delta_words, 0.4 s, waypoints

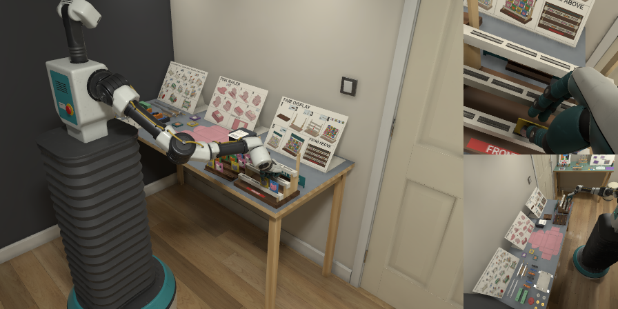R 149 894 1477, -17 93 32, 76 -8 64, 10, tips 15 33 124, 23 57 127, 7 59 125, -10 42 57, -22 41 52. Base. Camera 1798, 0 47 88, 100 0 0

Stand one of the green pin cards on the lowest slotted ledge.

R left 1 up 1 away 1 open 4t500500500i500505499m500503500r499499507l501499506
